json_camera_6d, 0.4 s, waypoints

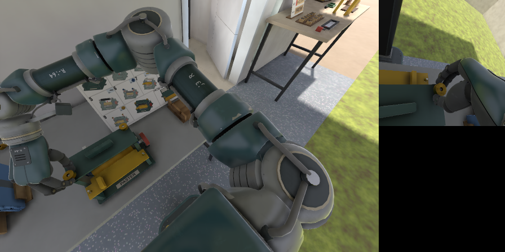R -340 138 379, 0 54 84, 18 83 -53, 20, tips 15 30 124, 24 64 125, 6 65 124, -10 43 56, -22 42 51. Base. Head -39 57. Camera 548, 0 -55 -84
{"arm": {"position": [-0.340, 0.138, 0.379], "rotation": [0.983, -0.153, 0.098, 0.182, 0.828, -0.531], "gripper": 0.020, "thumb": [0.015, 0.030, 0.124], "index": [0.024, 0.064, 0.125], "middle": [0.006, 0.065, 0.124], "ring": [-0.010, 0.043, 0.056], "little": [-0.022, 0.042, 0.051]}, "base": [0.000, 0.000, 0.000], "head": [-0.685, 0.989]}

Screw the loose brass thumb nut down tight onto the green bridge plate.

{"arm": {"position": [-0.339, 0.138, 0.378], "rotation": [0.801, 0.501, -0.329, -0.599, 0.671, -0.437], "gripper": 0.005, "thumb": [0.017, 0.045, 0.120], "index": [0.023, 0.058, 0.124], "middle": [0.006, 0.060, 0.122], "ring": [-0.011, 0.042, 0.057], "little": [-0.021, 0.041, 0.052]}, "base": [0.000, 0.000, 0.000], "head": [-0.685, 0.989]}
